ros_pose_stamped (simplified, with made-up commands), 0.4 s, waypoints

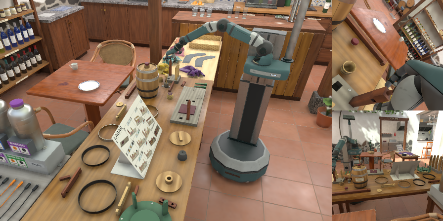R 21 -748 165, -17 -3 -98, 17 -99 0, 25, tips 15 19 124, 15 74 126, 7 43 74. Base. Camera 1879 68 1049, -74 -34 -57, -42 91 0
pose: {position: {x: 0.0213, y: -0.7483, z: 0.1652}, orientation: {x: 0.993, y: 0.084, z: -0.087, w: 0.008}}
gripper: {position: 0.0247}
thumb: {thumb_x: 0.0153, thumb_y: 0.0192, thumb_z: 0.1242}
index: {index_x: 0.0154, index_y: 0.0743, index_z: 0.1255}
middle: {middle_x: 0.0065, middle_y: 0.0434, middle_z: 0.0741}
base: {forward: 0.0000, left: 0.0000, turn_left: 0.000}

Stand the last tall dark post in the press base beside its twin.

pose: {position: {x: 0.0213, y: -0.7484, z: 0.1653}, orientation: {x: 0.993, y: 0.086, z: -0.086, w: 0.008}}
gripper: {position: 0.0149}
thumb: {thumb_x: 0.0154, thumb_y: 0.0258, thumb_z: 0.1243}
index: {index_x: 0.0154, index_y: 0.0664, index_z: 0.1256}
middle: {middle_x: 0.0065, middle_y: 0.0434, middle_z: 0.0742}
base: {forward: 0.0000, left: 0.0000, turn_left: -0.001}
